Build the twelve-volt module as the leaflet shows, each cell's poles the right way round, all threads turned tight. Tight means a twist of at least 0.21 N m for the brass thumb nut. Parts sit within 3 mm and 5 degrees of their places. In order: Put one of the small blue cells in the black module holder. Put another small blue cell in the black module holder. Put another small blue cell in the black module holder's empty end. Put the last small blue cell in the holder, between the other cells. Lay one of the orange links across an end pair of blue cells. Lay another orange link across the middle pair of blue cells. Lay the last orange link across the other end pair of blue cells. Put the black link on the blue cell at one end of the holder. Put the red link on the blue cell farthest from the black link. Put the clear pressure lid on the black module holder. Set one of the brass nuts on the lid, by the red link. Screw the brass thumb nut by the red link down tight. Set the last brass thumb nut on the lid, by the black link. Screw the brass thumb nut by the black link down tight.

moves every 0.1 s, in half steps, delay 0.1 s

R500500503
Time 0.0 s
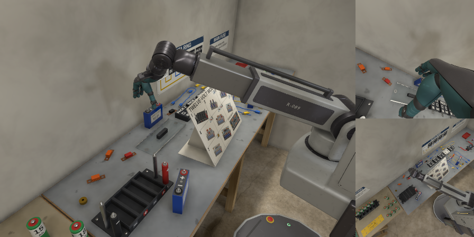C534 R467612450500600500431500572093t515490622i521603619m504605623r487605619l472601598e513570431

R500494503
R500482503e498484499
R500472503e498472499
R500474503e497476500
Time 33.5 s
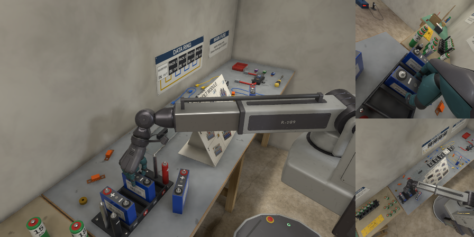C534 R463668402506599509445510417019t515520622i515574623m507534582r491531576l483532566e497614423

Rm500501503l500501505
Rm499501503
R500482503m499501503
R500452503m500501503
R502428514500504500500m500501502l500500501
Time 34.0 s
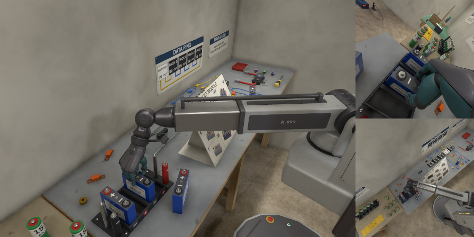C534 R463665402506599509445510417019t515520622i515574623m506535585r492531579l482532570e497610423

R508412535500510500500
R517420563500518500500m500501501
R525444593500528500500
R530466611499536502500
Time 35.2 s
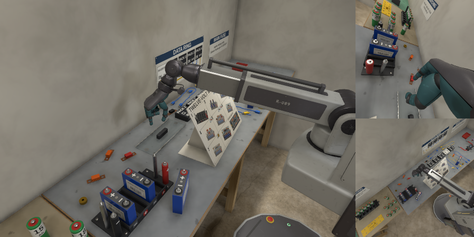C534 R479639463510600502405510471020t515520622i515574623m506536587r492531579l482532570e523590465

R506498526503508500500
hold
hold
hold
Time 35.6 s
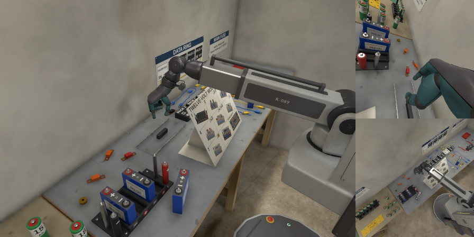C534 R480639466510599503404510475020t515520622i515574623m506536587r492531579l482532570e524590467

hold
B499501501
B495505503
B490510506
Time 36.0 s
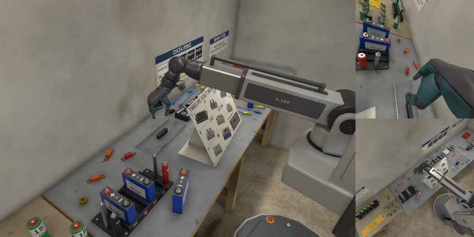C534 R480639465510599503404510474020t515520622i515574623m506536587r492531579l482532570e523590465

B485516508
B481521511
B477525514
B473529517
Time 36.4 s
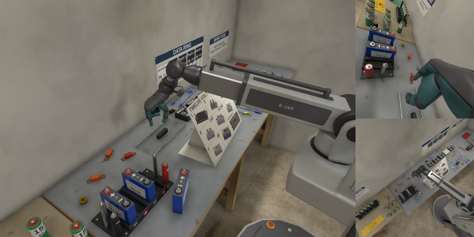C534 R477639447510599503405510471020t515520622i515574623m506536587r492531579l482532570e521590449

B469532518
B467535519
B464537521
B463538521
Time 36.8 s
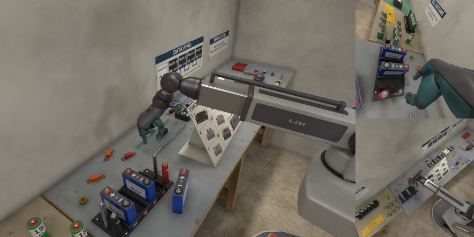C534 R474639415510599504407511465020t515520622i515574623m506536587r492531579l482532570e518590420

B463538521
B464539522
B465537521
B466535520
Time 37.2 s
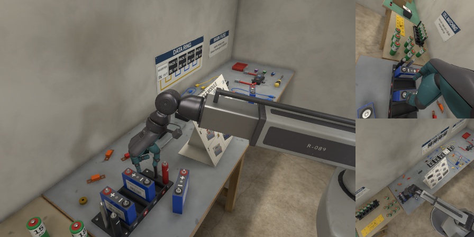C534 R473639380509599505409511459020t515520622i515574623m506536587r492531579l482532570e517590388

B469532518
B472530516
B476525514
B481521512
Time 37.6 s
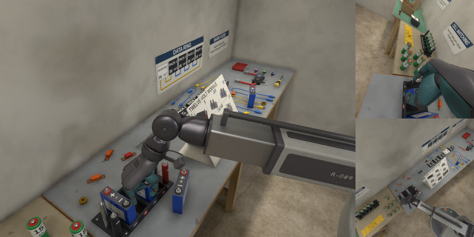C534 R475639353509599505411511455020t515520622i515574623m506536587r492531579l482532570e517590363

B485516509
R498500504 B490511506
B495506503
hold
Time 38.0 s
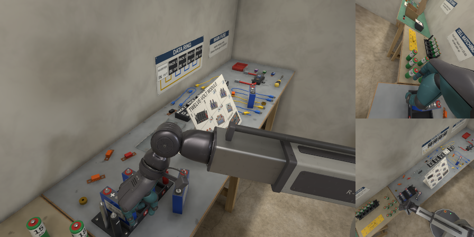C534 R475639343509599506412511453020t515520622i515574623m506536587r492531579l482532570e518589354

hold
hold
hold
R511504525500508500500t500501500
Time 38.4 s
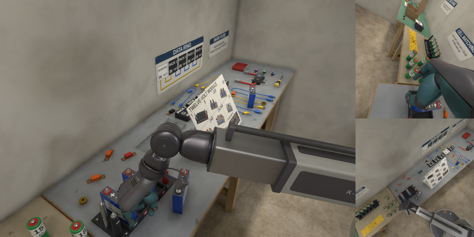C534 R475639343509599505412510453020t515520622i515574623m506536587r492531579l482532570e518589354

R524508554500518500500t500497500i500503499
R538512579499528501500t500495500i500506499
R547514598499536501500i500506500
R552516606500538500500
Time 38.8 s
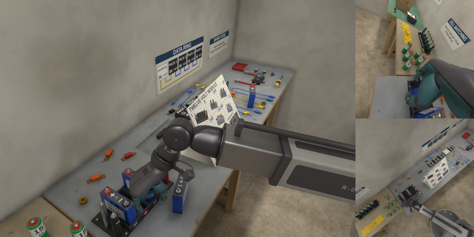C534 R484642362509600502404510475027t515516622i515580623m506536587r492531579l482532570e528592364

R555518609500540500500t500498500
R553518608501540499500
R552516609501538499500
R551518605501538499500
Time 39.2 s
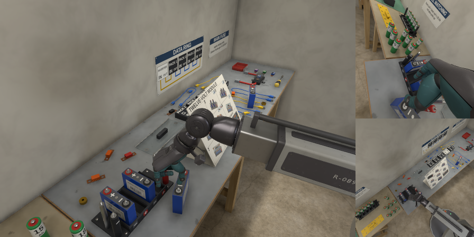C534 R496646385510600499401510505028t515515622i515580623m506536587r492531579l482532570e540595377

R547522598501536499500
R533528573501526499500
R520530546501516499500
R510520523501508499500
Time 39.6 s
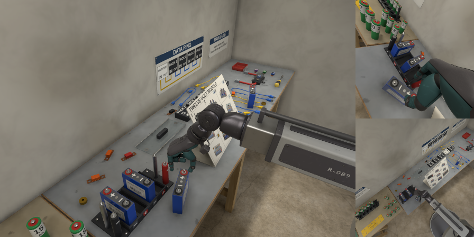C534 R502651398510599497403510521028t515515622i515580623m506536587r492531579l482532570e547600386

R504510507
hold
hold
hold
R497526500
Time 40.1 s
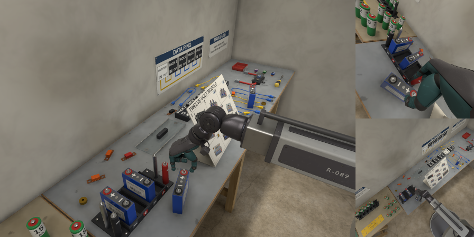C534 R503652399510599497403511522028t515515622i515580623m506536587r492531579l482532570e548601386

R496550498
R496558498
R497556500
R499554501
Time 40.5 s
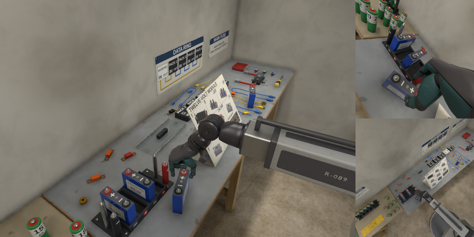C534 R502663398510599497403511522028t515515622i515580623m506536587r492531579l482532570e547610386

R500546503
R500528503
hold
hold
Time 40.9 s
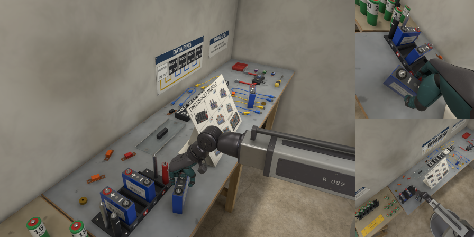C534 R502671398510599497403511522028t515515622i515580623m506536587r492531579l482532570e547616386

R501500501
hold
hold
R499500501
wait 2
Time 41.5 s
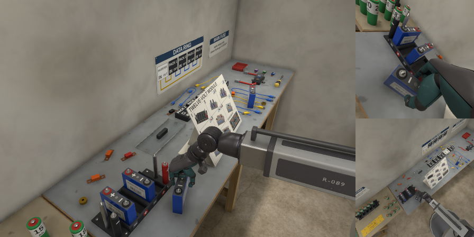C534 R502671398510599498403511522028t515515622i515580623m506536587r492531579l482532570e547616386

hold
Rt500503500i500501500
Rt500504500i500499500
Rt500504500
hold
Ri500499500
hold
Rt500496500
Ri500499500
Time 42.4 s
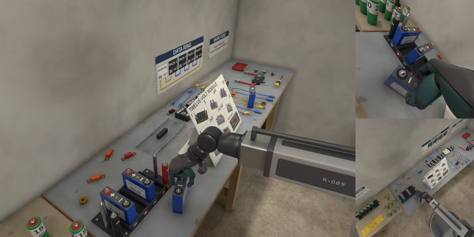C534 R502671398510599498403511522024t515519622i516579623m506536587r492531579l482532570e547616386

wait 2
Ri499499500
Rt500505500i500499500r500500499
Rt501520496i501484498m500499497r500499496l500500498
Rt500502500i500502500m499500500r500500499l500500501
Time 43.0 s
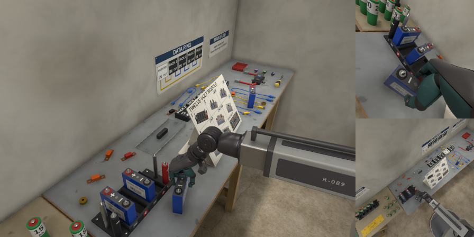C534 R502671398510599498403511522024t515517622i515577623m506536587r492531578l482532570e547616386

Rt500500501i500502500l500500501
Rt500507499i501487498m500500501l500500501
Rt503527491i504466491m501498496r500499496l501500497
Rt505541480i507453481l502499496
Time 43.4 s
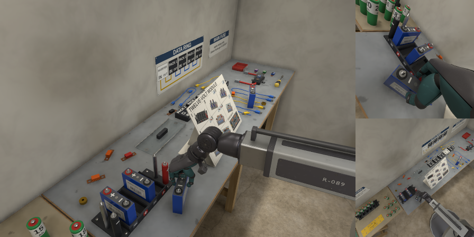C534 R502671398510599498403510522015t515524622i516572623m506536586r492531578l482532570e547616386

Rt505540480i507454480m500498496r500499496
Ri508455480m500498496r500499496l502499496
Rt505540479m500498496r500499496l501499496
Rm500499496r500499496
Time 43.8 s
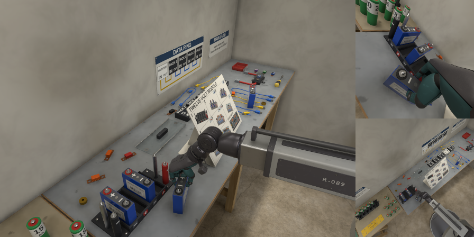C534 R502671398510599498403510522011t515526621i515570623m507534581r492530573l483531565e547616386

Rm500499496r500499496l501499496
Rm500499496r500499496
Rm500499496r500499496l501500497
R500482503m500499496r500499496
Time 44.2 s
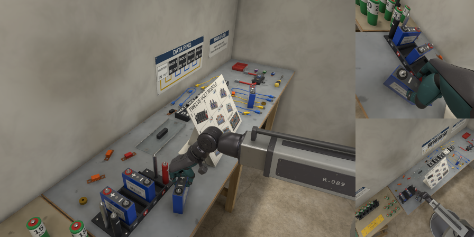C534 R502671398510599498403511522010t515526621i515570623m507532576r492529569l484530560e547616386

R500452503
R499418501t505539480m500500497r500500496l500501499
R500392500
R500372503500502500500
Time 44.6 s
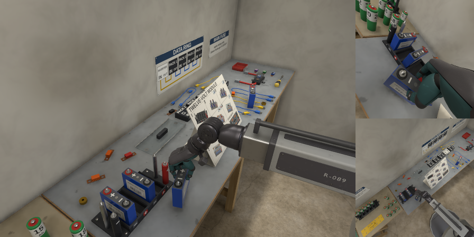C534 R502655398510599498403511522010t515526621i515570623m507532572r492528566l483530557e547603386

R498370504500506500500m500501498r500500497l500501500
R491372505500516500500
R481378509500530500500
R472396514500544500500
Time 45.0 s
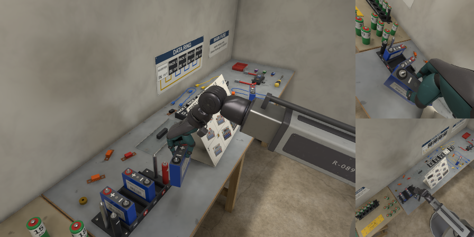C534 R499626399510599496408510539010t515526621i515570623m507533570r492528564l483531557e544581384

R468424518500556500500
R463450519501564501500
R461470519501568501500
R461486519500566500500
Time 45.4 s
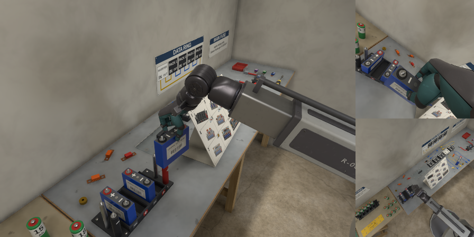C534 R492617403507599492433510573010t515526621i515570623m507533570r492528564l483531557e533571380

R461496519501566499500
R462506521503568500500
R461512519501568501500
R464516519501566501500
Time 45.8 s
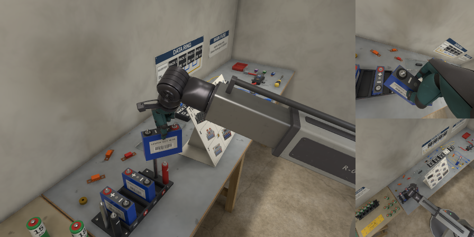C534 R483619406502599490478510597010t515526621i515570623m507533570r492528564l483531557e515572378

R462518518503566500500
R462524518500566500500
R464532519499566501500
R466550519500562500500
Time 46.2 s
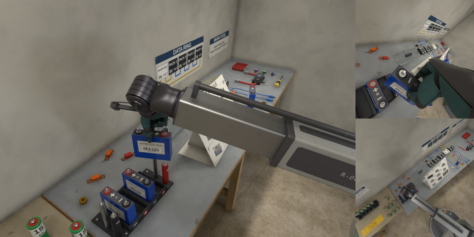C534 R475626410497600491528510596010t515526621i515570623m507533570r492528564l483531557e496578381

R471572515500554500500
R481586512499536501500
R493590507499516501500t504539480i509454479r499501499
R500582503500504500500
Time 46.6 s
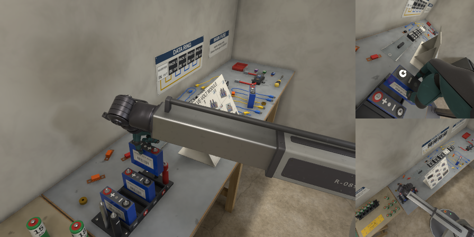C534 R470645412494599491554510584010t515526621i515570623m507533570r492528564l483531557e485594385

R503574500
R504550502
R504518502
hold
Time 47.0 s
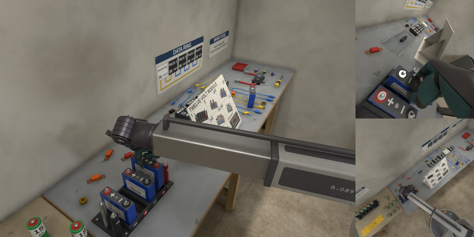C534 R470658412495600492554510584010t514526621i515570623m507533570r492529564l483531557e485605384

R501492501
hold
hold
hold
